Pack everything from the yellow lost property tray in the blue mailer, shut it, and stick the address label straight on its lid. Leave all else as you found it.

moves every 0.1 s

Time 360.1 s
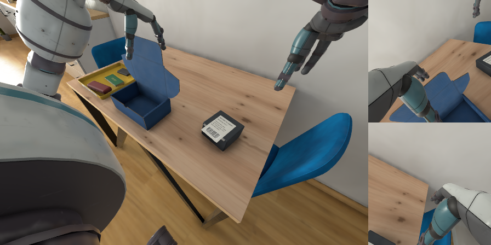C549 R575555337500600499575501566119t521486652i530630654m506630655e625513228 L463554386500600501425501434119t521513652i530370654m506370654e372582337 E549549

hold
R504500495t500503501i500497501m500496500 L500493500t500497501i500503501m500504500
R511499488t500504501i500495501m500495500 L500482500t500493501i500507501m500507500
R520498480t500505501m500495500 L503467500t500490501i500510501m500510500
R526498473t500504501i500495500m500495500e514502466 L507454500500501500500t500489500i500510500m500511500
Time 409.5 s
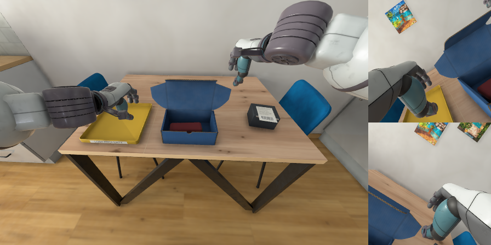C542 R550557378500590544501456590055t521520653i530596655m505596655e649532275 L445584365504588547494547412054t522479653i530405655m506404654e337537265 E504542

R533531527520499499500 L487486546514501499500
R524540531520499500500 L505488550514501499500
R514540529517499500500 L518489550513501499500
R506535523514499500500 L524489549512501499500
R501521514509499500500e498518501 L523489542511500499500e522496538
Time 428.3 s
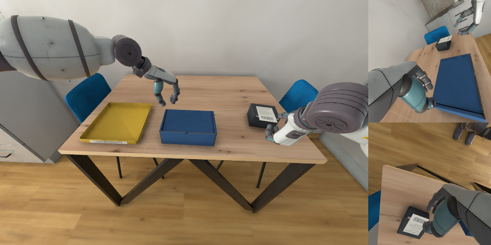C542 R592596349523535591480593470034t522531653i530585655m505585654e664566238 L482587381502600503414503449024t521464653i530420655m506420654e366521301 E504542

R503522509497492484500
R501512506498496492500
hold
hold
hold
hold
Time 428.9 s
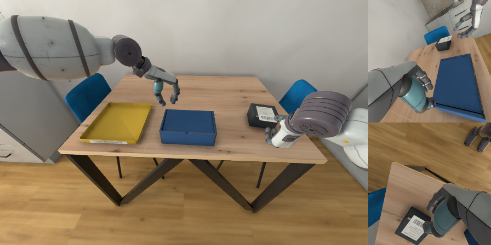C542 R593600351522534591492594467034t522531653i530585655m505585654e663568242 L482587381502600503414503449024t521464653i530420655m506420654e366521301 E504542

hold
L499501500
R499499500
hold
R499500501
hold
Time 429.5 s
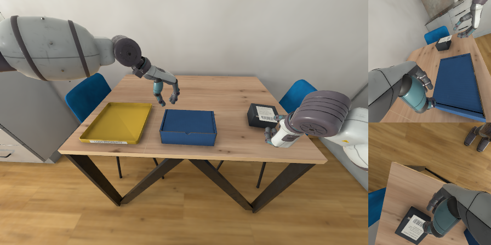C542 R593600352522534591491594467034t522531653i530585655m505585654e662569242 L482588381502600503414503449024t521464653i530420655m506420654e366521300 E504542

hold
R504506508t500501500i500499500m500499500
R507512517t500504500i500495500m500495500
R509516524 L500500500
R509515527t500504500i500495500m500495500
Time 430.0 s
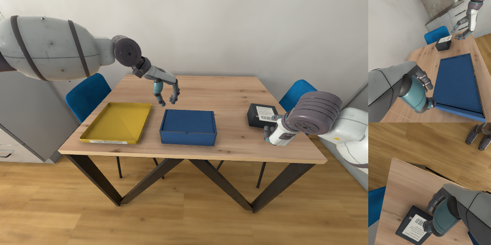C542 R595604357522534591491594467027t522534653i530582655m505581654e661571244 L482587381502600503414503449024t521464653i530420655m506420654e366521301 E504542

R508510525t500503500i500497500
R506505521t500501500m500499500
R503501512t501512497i500491498m500496499
Rt499501500i500499500m500499500
Rt500505499i500496499m500498499
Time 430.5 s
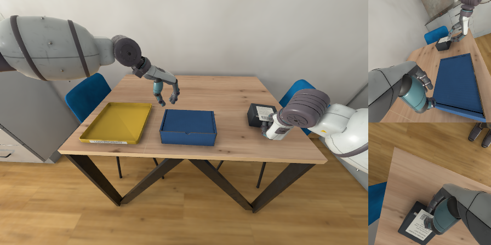C542 R597607366522535591491594467013t522542652i530574654m506577654e659574248 L482587381502600503414503449024t521464653i530420655m506420654e366521300 E504542

Rt499496502i500504501m500501501
hold
Rt500499501i500499501m500498501
Rt500505500i500496500m500495500
Rt500506500i500495500m500494500
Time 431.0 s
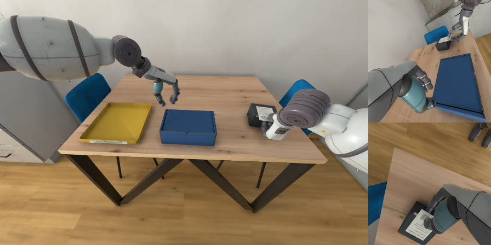C542 R597607366522534591491594467015t522540653i530575655m506575655e659574248 L482587381502600503414503449024t521464653i530420655m506420654e366521300 E504542

Rt500505500i500494500m500494500
Rt500505500i500495500m500494500
Rt500505500i500494500m500494500
Rt500505500i500494500m500494500
Rt500505500
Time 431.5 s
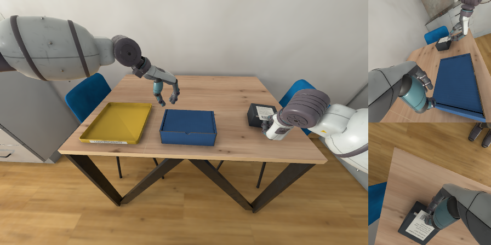C542 R597607366522534591491594467000t522547654i530567655m505567655e659574248 L482587381502600503414503449024t521464653i530420655m506420654e366521300 E504542

Rt500504499i500498499m500498499
Rt501508497i500496498m501498498
Rt501512495i500494497m501496497
hold
Rt501512496i499492497m500494498
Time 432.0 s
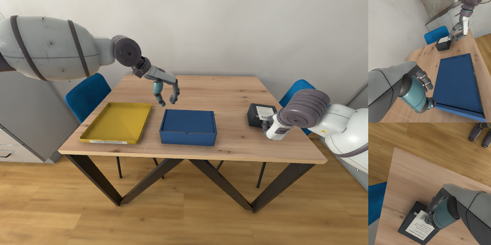C542 R597607366522534591491594467000t522549653i530565654m506566655e659574248 L482587381502600503414503449024t521464653i530420655m506420654e366521300 E504542

R500499500
R501492502m500495498
R501484505i500493498e500493505
R502475508e499491509 Le499504500
R502469509e499490510
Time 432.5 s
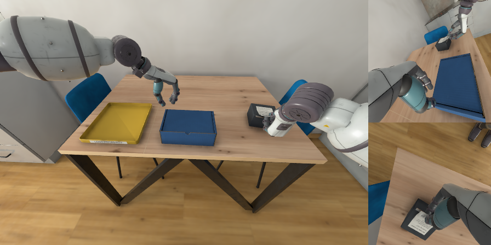C542 R598601367522534591492594467000t521549653i530565655m506565655e659572249 L482587381502600503414503449024t521464653i530420655m506420654e366521301 E504542

R501461506
R497454501
R483459496499499500500
R467470495
R453485496498498500500
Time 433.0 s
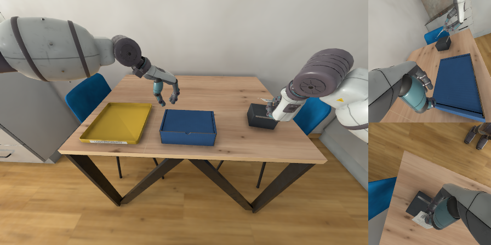C542 R592582368521535591492594466000t522549653i530565655m506565655e656568258 L482587381502600503414503449024t521464653i530420655m506420654e365522301 E504542

R446494496497498500500e477507540
R443499496497497500500e473507542
R443498495497497500500e470507542
R444500495497497501500e467508541
R444500495497497501500e469498539
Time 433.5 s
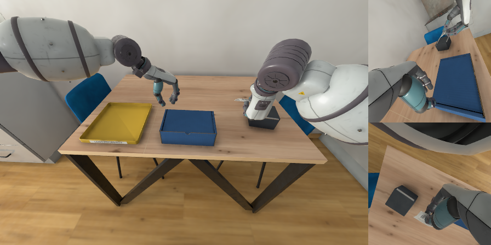C542 R564580365517540590493592461000t522549653i530565655m506565655e642572278 L482587381502600503414503449024t521464653i530420655m506420654e366522301 E504542

R443502495497497501500e473481538
R443501495497497500500e475472537
R444503494496497501500e474470535
R444504494496496501500e468478534
R444504494496496501500e467477533
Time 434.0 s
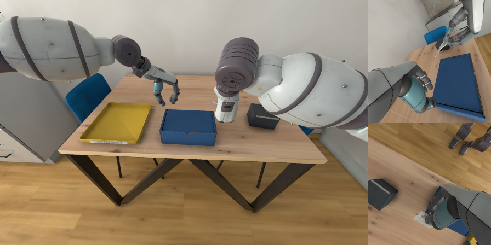C542 R536582362512544589495590456000t522549653i530565655m506565655e628561297 L482588381502600503414503449024t521464653i530420655m506420654e366522301 E504542

R444505493497496501500e464485531
R445505494497497501500e462482530
R447506494496497501500e462482527
R456504495497497501500e468486521
R468503496
